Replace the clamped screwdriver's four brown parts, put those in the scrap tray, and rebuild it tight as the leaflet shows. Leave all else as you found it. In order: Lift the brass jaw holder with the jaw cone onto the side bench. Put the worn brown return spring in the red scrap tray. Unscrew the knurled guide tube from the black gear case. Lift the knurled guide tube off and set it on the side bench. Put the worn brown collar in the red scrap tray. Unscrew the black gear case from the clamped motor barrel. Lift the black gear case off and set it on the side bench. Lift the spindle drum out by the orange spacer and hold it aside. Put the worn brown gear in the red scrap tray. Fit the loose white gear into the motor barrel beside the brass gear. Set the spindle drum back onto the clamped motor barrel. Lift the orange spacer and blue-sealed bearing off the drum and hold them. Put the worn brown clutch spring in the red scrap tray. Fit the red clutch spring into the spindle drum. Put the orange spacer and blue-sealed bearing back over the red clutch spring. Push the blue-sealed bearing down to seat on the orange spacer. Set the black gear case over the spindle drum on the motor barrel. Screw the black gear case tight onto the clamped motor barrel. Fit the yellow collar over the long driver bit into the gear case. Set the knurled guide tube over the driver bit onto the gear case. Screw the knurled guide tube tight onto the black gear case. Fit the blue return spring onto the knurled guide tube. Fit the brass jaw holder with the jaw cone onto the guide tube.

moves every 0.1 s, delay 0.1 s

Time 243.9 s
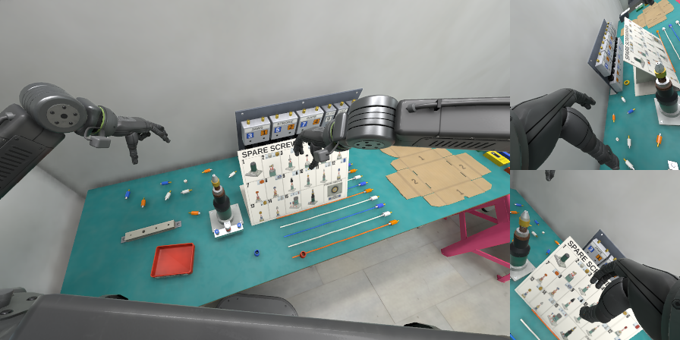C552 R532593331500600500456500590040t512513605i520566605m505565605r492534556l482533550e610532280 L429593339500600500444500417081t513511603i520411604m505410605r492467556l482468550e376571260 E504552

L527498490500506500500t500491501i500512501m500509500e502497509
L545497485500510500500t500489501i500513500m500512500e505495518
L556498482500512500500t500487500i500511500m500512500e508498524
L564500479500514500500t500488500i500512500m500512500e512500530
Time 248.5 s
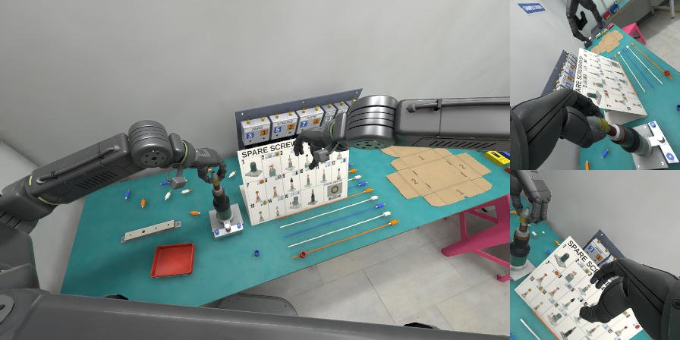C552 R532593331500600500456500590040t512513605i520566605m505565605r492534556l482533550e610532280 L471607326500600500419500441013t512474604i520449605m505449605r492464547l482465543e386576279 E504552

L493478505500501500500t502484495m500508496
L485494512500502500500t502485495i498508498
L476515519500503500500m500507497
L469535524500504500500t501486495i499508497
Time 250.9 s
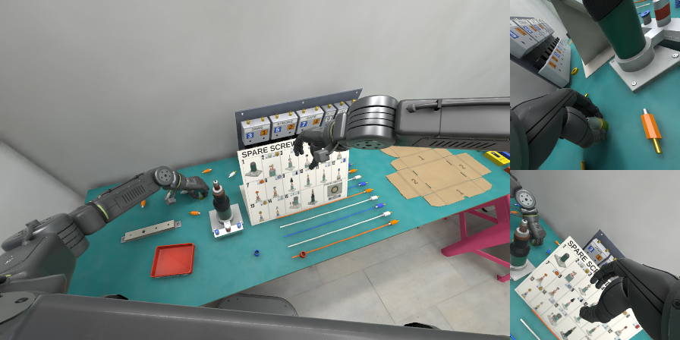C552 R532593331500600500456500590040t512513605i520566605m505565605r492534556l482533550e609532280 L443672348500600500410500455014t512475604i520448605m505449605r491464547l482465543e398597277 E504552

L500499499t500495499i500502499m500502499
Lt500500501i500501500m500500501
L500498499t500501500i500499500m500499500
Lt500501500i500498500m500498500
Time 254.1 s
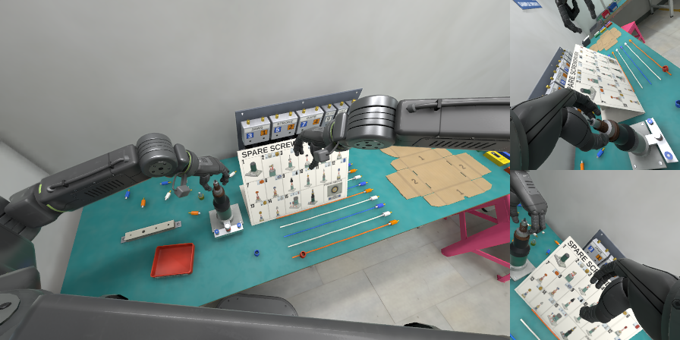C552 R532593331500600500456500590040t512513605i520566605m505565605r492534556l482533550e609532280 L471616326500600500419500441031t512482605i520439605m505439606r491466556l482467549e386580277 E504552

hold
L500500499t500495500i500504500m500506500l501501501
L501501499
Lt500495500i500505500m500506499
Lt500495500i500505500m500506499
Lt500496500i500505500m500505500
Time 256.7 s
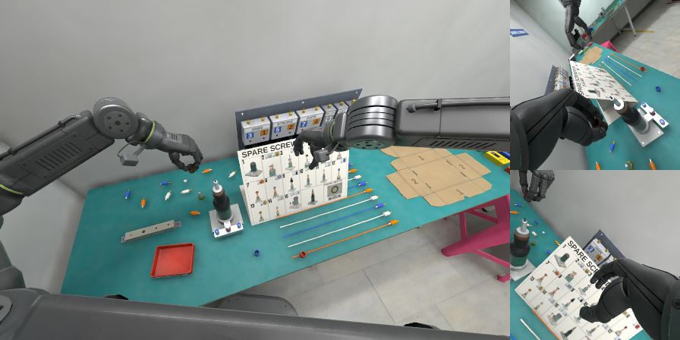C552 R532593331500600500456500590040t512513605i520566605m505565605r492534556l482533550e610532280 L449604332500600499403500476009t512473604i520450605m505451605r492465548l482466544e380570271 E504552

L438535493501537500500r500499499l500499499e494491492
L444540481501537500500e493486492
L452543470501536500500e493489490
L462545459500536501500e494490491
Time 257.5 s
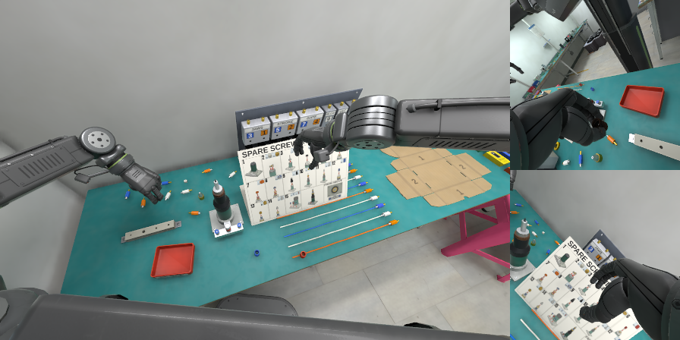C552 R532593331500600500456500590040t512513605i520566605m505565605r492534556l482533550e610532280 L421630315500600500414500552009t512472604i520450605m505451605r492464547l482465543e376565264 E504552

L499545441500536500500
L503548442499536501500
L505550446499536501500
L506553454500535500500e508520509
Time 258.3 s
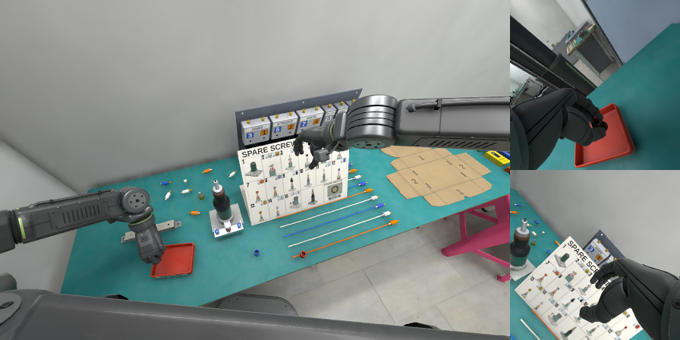C552 R532593331500600500456500590040t512513605i520566605m505565605r492534556l482533550e610532280 L422662287500600500469500595009t512472605i520450605m505451605r492464547l482465543e380575267 E504552

L500525497
L500514499
hold
hold
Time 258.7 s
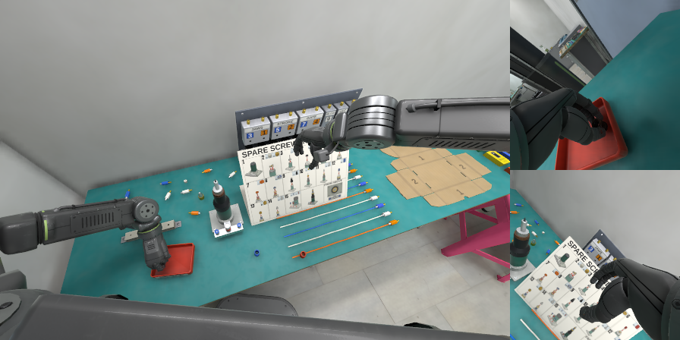C552 R532593331500600500456500590040t512513605i520566605m505565605r492534556l482533550e610532280 L422670286500600500472500596009t512472605i520450605m505451605r492464547l482465543e382578269 E504552

L501500499
hold
hold
L500499499t501494498i500503499m500503499
L500498499t500499500i500501500m500501500
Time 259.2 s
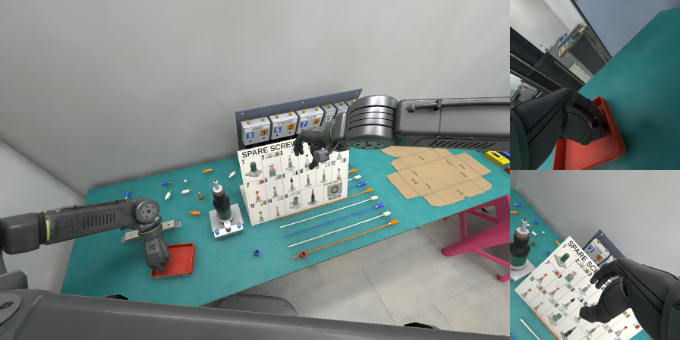C552 R532593331500600500456500590040t512513605i520566605m505565605r492534556l482533550e610532280 L422670286500600500472500596009t512472605i520450605m505451605r492464547l482465543e382578269 E504552

Lt500501500i500499500m500499500
Lt500501500i500498500m500498500
Lt500502500i500497500m500498500
L501496499t500502500i500497500m500497500
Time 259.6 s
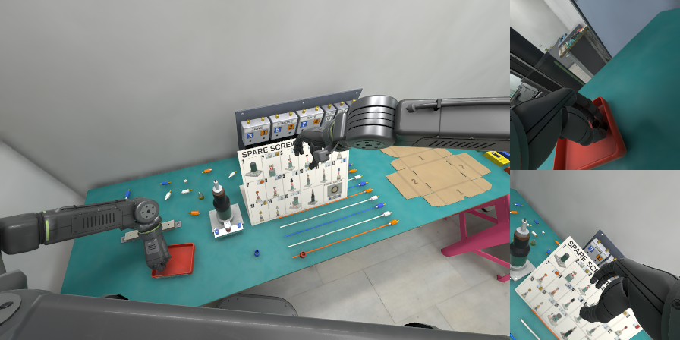C552 R532593331500600500456500590040t512513605i520566605m505565605r492534556l482533550e610532280 L422670286500600500472500596013t512475605i520449605m505449606r492464547l482465543e381578269 E504552

L501486499t500507500i500492500m500492500r500500501l500501503
L501474500t501509500i500490500m500489500r500502505
L505458503500497500500l501501505
L511445508500494500500r500501502
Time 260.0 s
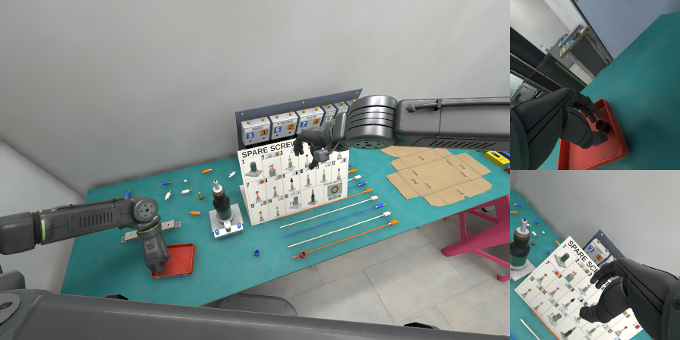C552 R532593331500600500456500590040t512513605i520566605m505565605r492534556l482533550e610532280 L422665286500600500472500596030t512482605i520439606m505439606r492466550l481466545e380575267 E504552

L518438514500491500500r500500502l500500502e493472502
L525436519500490500500l500500501e497471510
L532438523500490500500r500500502l500500501e502473518
L536441526499490500500r500500502l500500501e506475524
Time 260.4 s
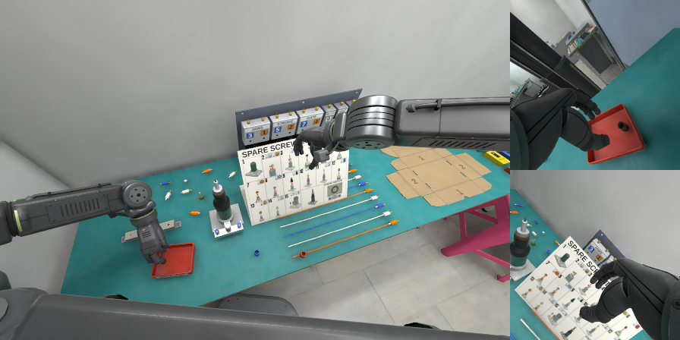C552 R532593331500600500456500590040t512513605i520566605m505565605r492534556l482533550e610532280 L427649290500600501465499593035t512484605i520437606m505437606r492466553l482466548e378568267 E504552

L540444529499490499500e510475529
L542446531499490499500r500500502e514472534
L544448533500490499500r500500501l501501501e519469538
L545451534500490500500e523467540
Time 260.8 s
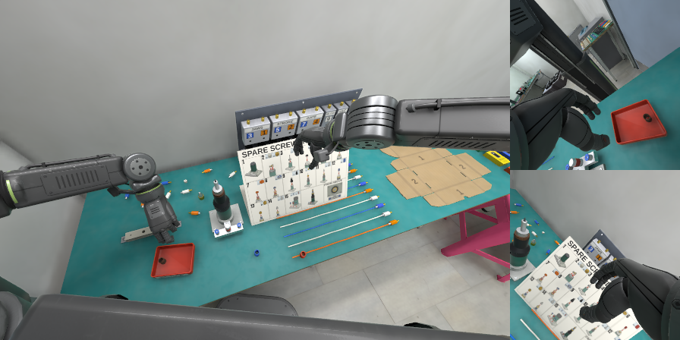C552 R532593331500600500456500590040t512513605i520566605m505565605r492534556l482533550e610532280 L440630300500600500454500589035t512485605i520437606m505437606r492466555l482467549e382558278 E504552

Re500499500 L546453535500489500500e528462541
L547455536500489500500e533463540
L548458537500489500500e534470537
L549462538500490500500e535477534
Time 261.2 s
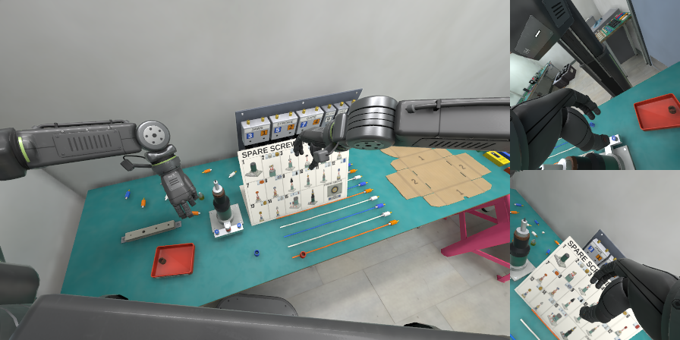C552 R532593331500600500456500590040t512513605i520566605m505565605r492534556l482533550e609532280 L454615312500600500444500583035t512485605i520437606m505437606r492466555l482467550e390547290 E504552

L546470535500491500500e535485531
L541480531500492499500e533491527
L530497522
L519514514501496499500
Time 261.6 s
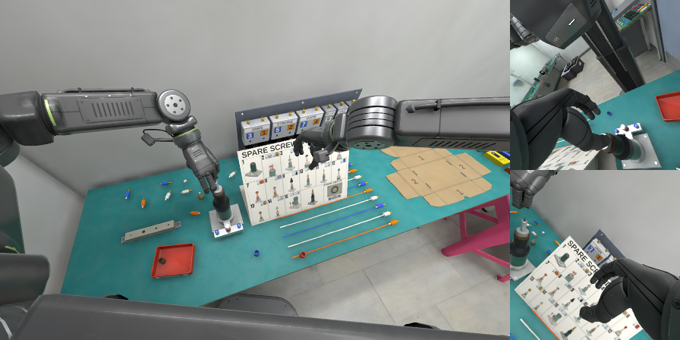C552 R531593331500600500456500590040t512513605i520566605m505565605r492534556l482533550e609532279 L468606323500600499436500577035t512485605i520437606m505437606r492466555l482467550e401543299 E504552

L509529506
L503539502
L501538499
L500532499501503500500e508513506
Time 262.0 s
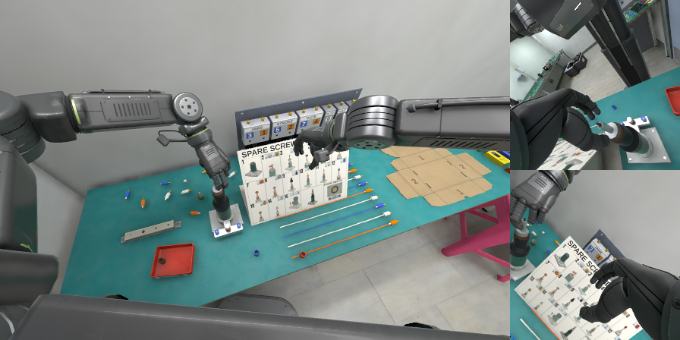C552 R531593331500600500456500590040t512513605i520566605m505565605r492534556l482533550e609532279 L471615326500600500434500575035t512485605i520437606m505437606r492466555l482467550e403548302 E504552

L500520498501521500500e520507513
L501510498501542500500e539492522
L501503499500558500500e555480527
L502500499500566500500e568463526
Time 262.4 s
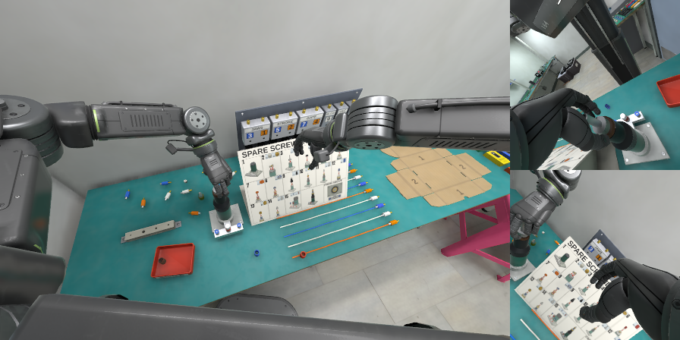C552 R532593331500600500456500590040t512513605i520566605m505565605r492534556l482533550e610532279 L471622326500600500455500589035t512485605i520437606m505437606r492466555l482467550e412548307 E504552

L501499499500569501500e577452520
L500498499500566501500e575451512
L498497499500549501500
Le533481502
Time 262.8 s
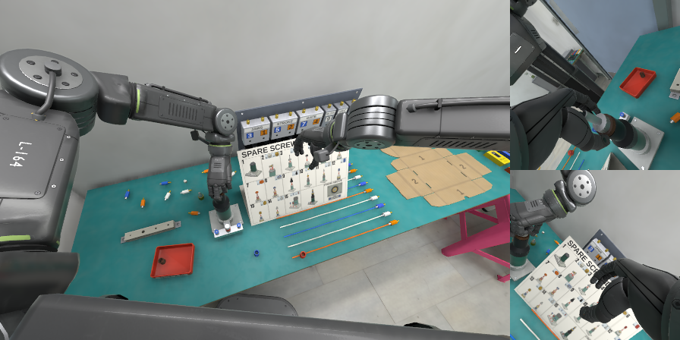C553 R531593331500600500456500590040t512513605i520566605m505565605r492534556l482533550e609532279 L471622325501600500525500597035t512485605i520437606m505437606r492466555l482467550e433534312 E504552

hold
hold
hold
hold
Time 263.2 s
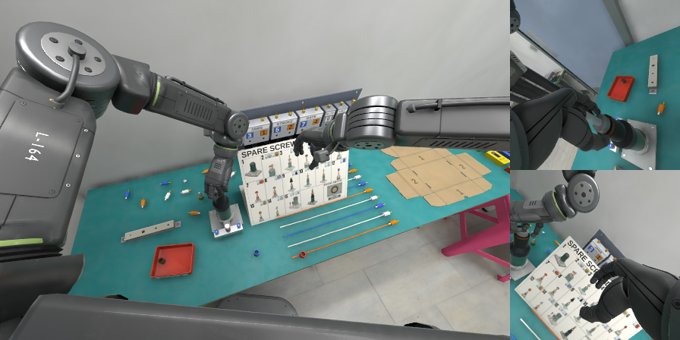C552 R531593331500600500456500590040t512513605i520566605m505565605r492534556l482533550e609532279 L471622325500600500540500592035t512485605i520437606m505437606r492466555l482467550e437532312 E504552

L499499499500498500500t500495500i500503500m500504500
L498499499500496500500t500493500i500506500m500506500
L498500500500495500500t500493500i500506500m500506500
L498500500501494500500t500494500i500506500m500506500
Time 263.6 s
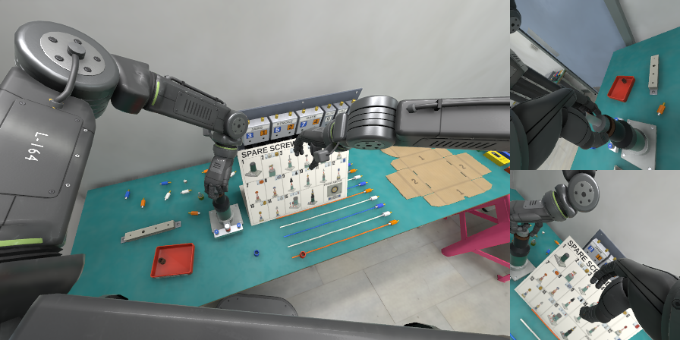C552 R531593331500600500456500590040t512513605i520566605m505565605r492534556l482533550e609532279 L471622326500600500538500593024t512479605i520442606m505442606r492466555l482467550e436532312 E504552

L499500500501493500500t500499499i500501499m500506499
L499500499500491500500t501496499i500503499m500502499
L499500499500486500500t502486496i499507498m500505497r500500499l500500499
L499500500500479500500t503477492i498512497m500510495r500500497l500500498e483509499
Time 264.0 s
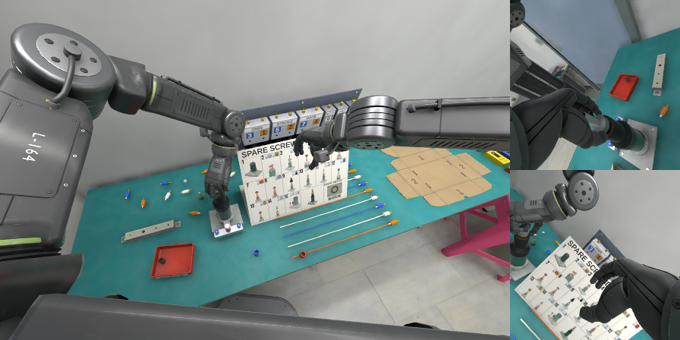C552 R531593331500600500456500590040t512513605i520566605m505565605r492534556l482533550e609532279 L471622326500600500529500596022t512478605i520443605m505444605r492466555l482467550e434533312 E504552

L499499499500468500500t504471489i498515496m500513495
L499499499500459500500m499513495l501500498e462517494
L499499499500452500500t505474490r500500498l501500498e453521490
L499499499500451499500r500500498e449525487
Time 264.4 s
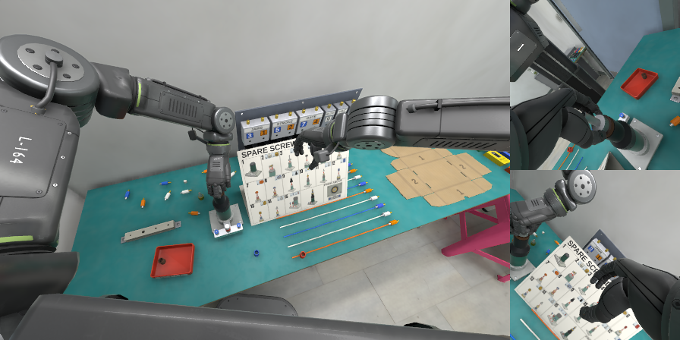C553 R531593331500600500456500590040t512513605i520566605m505565605r492534556l482533550e609532279 L471622326499600500490500600019t511476604i521444605m504445605r492466552l483467547e424537310 E504552

L499498499500463499500t505473489m500512495r500500498l500500498
hold
L500499499500491500500t506473489r500500498l500500498
hold
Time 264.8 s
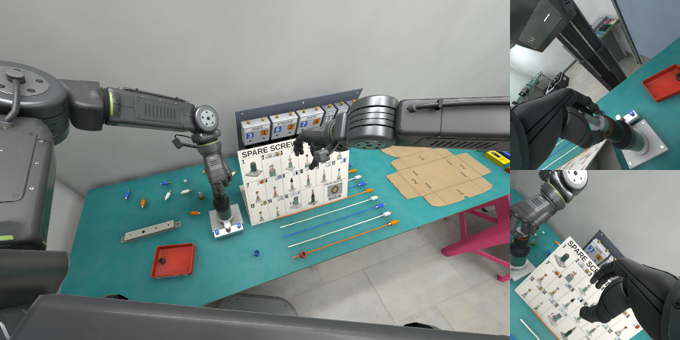C552 R532593331500600500456500590040t512513605i520566605m505565605r492534556l482533550e610532279 L471622326500600500460500592019t510476604i521444605m504445605r492467550l483467545e416541308 E504552

hold
Lt506473489i497514495r500499498l500499499
hold
hold
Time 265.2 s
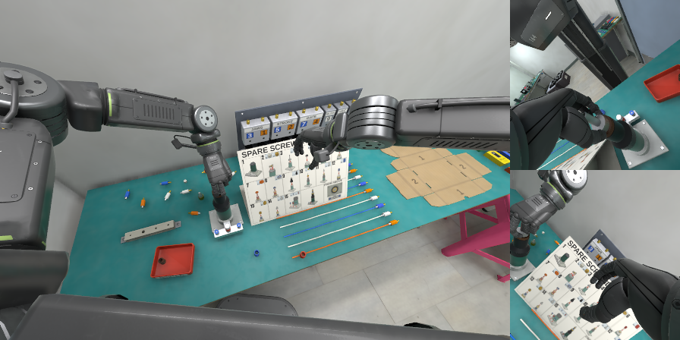C553 R531593331500600500456500590040t512513605i520566605m505565605r492534556l482533550e609532279 L471622326500600500459500591019t512476604i521444605m504445605r492466548l482467544e415541307 E504552

L500499498500478500500t505476491i497512496m500510496r499499499l500499499e477514490
L499499499500455500500t505479493i498511497m500509497e456523478
L498499499500437500500t504480493i498510497m500507497
L498498499500429500500t503481494r500499500l500499500
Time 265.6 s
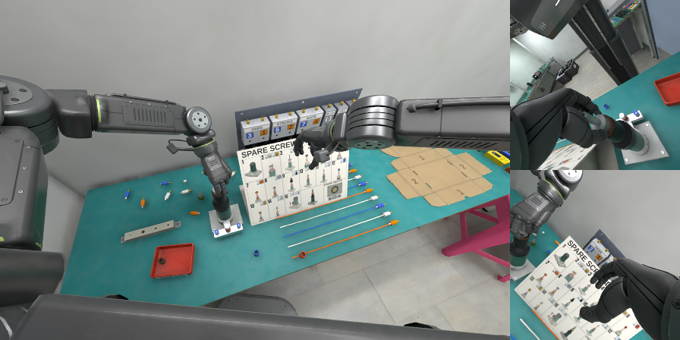C553 R531593331500600500456500590040t512513605i520566605m505565605r492534556l482533550e609532279 L471622326499600500431499572019t513477605i520444605m504446605r491465547l482465543e405545302 E504552

L498499499500426499500t502483495i498509498m501506498e453500463
L499499499500426499500t503484495e460498465
L499499499500430499500e469500470
L500499498500436498500t503485495e474505474
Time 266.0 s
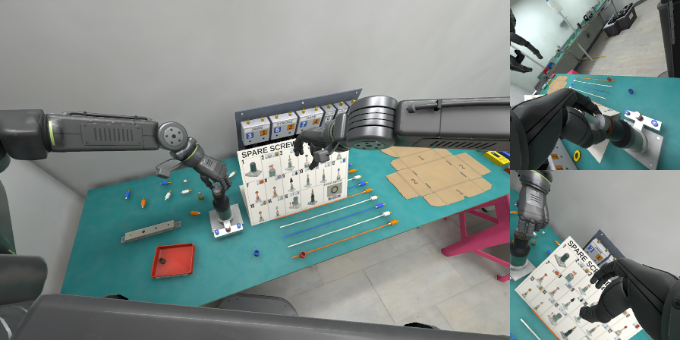C552 R531593331500600500456500590040t512513605i520566605m505565605r492534556l482533550e609532280 L470622326498600500401498511020t513476604i520443606m505444605r492464547l482465543e395546295 E504552

L501499497500440498500t502486496e477522477
L501499497501442498500
L500499498501439499500i499509498
L500499499502434499500t504485496m499507498
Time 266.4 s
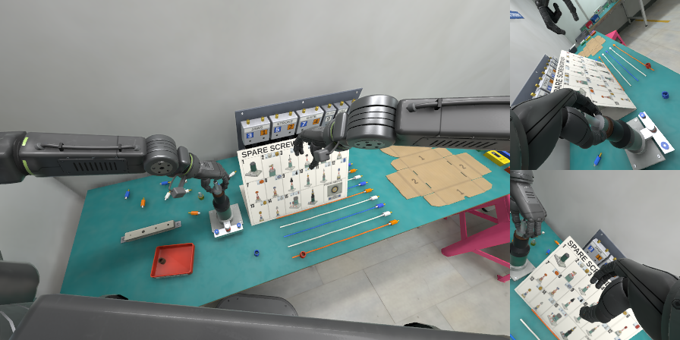C553 R532593331500600500456500590040t512513605i520566605m505565605r492534556l482533550e609532279 L470622325498600498418497443021t511477604i520443606m506444605r492464547l482465543e387552286 E504552

L500499500503428499500e514524516
L501499500503425499500e529518531
L502499500503428499500e545492546
L503499499502435499500e566453555
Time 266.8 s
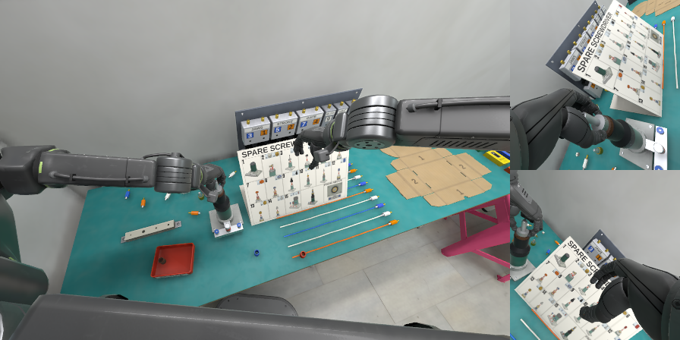C552 R532593331500600500456500590040t512513605i520566605m505565605r492534556l482533550e609532280 L470622326499600498472498404020t512476605i520443606m505444605r492464547l482465543e390557290 E504552

L502499500502442500500e581426553
L500498500502441502500e594417544
L499498500501436503500t507486496e598428531
L499498500501430503500e593445519
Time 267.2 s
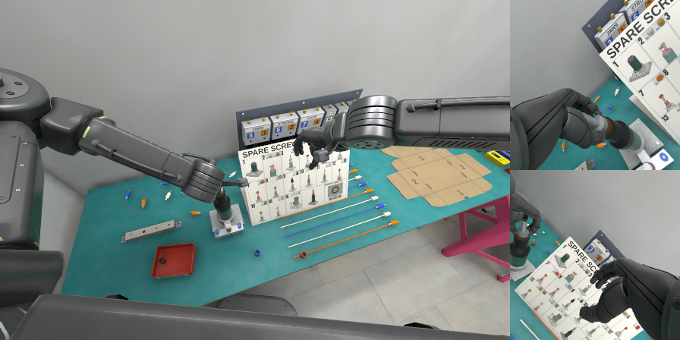C552 R532593331500600500456500590040t512513605i520566605m505565605r492534556l482533550e610532279 L471622325502600498535498406020t510476604i520443606m504443605r492464547l482465543e411541305 E504552

L499498500501427503500e585458509
L500498500501439502500e566471503
L501498500501460501500
hold
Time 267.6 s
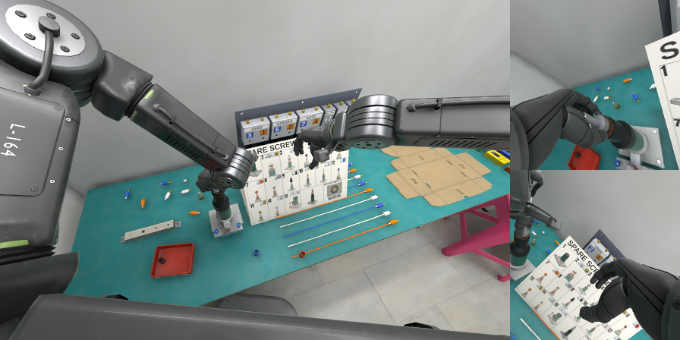C552 R531593331500600500456500590040t512513605i520566605m505565605r492534556l482533550e609532280 L470622325500600500590500456021t513477605i520443606m504444605r492464547l482465543e439524310 E504552

hold
hold
hold
Lt503486496
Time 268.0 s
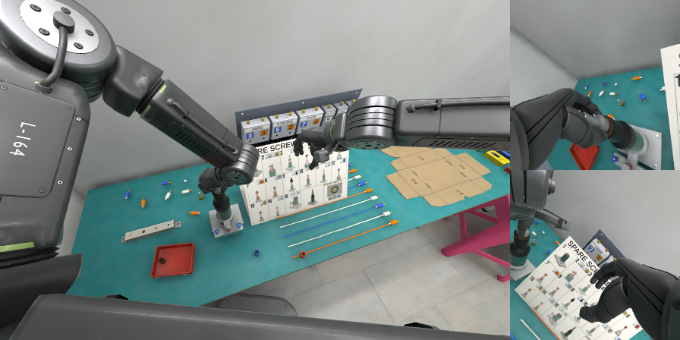C552 R531593331500600500456500590040t512513605i520566605m505565605r492534556l482533550e609532280 L470622325500600500593500462021t513477605i520443606m504444606r492464547l482465543e441524310 E504552

L500499500500502500500t502493499i499504499m500503499
L500499500500506500500t500501500i500499500m500499500
L500499500500511500500
L500499500500518500500t500501500i500499500m500499500
L499499501501534500500t500502500i500498500m500498500e494490495
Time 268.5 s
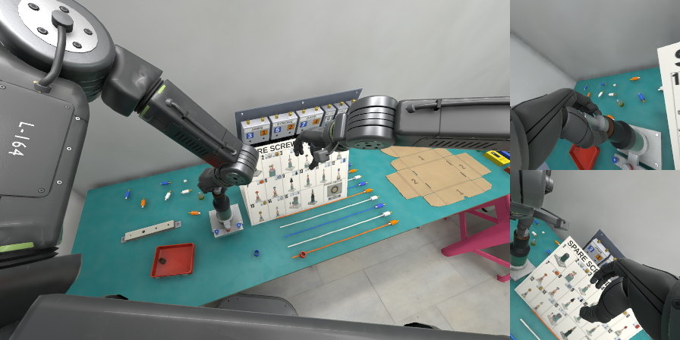C552 R531593331500600500456500590040t512513605i520566605m505565605r492534556l482533550e609532279 L470621325500600500590500456024t512479605i520442606m504443606r492464547l482465543e441523310 E504552

L499499500501550500500t501503500i500497500m500497500
L499499499500563500500t501505500i500496500m500495500r500501503l500500502e465494492
L499500498500569500500t500504499i500498499m501497499l500502504e437511491
L499500498500571500500t500501499r500502504l501503504e413527485
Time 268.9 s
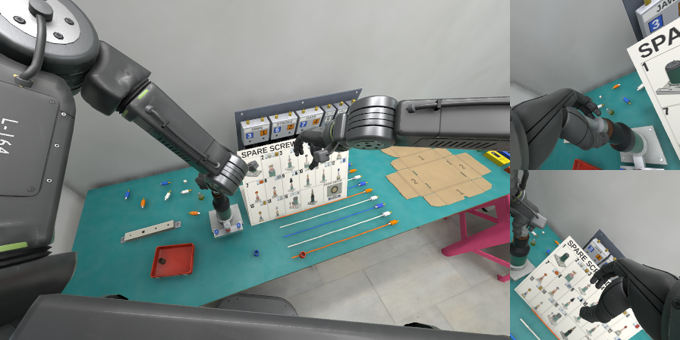C552 R531593331499600500456500590040t512513605i520566605m505565605r492534556l482533550e609532279 L470621326500600500556500417032t513483605i520438606m504439606r492465549l482465544e432521308 E504552

L498500498501572499500r500501505l501501504e403538475
L498499499501572499500t500499500l500500502e403542464
L498498499502573499500e413539457
L497499499502572499500r500500502l500500501e436528460
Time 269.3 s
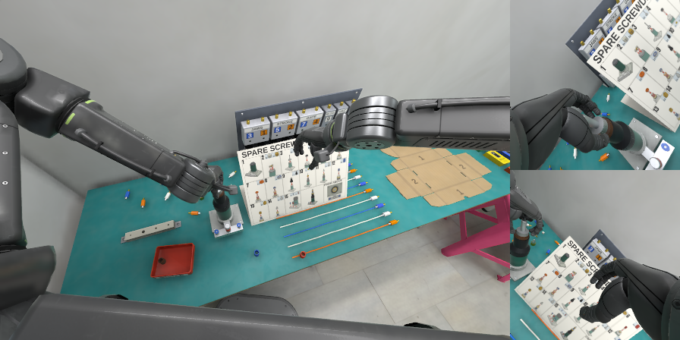C552 R532593331500600500456500590040t512513605i520566605m505565605r492534556l482533550e609532279 L471622326500600498491498400033t513483604i520438605m505438605r492466554l482467548e410529302 E504552

L498498500502570499500e460510470
L499498501502560498500e486494485
L501497502502548497500l500500501e500487496
L501497503501537497500e506489502
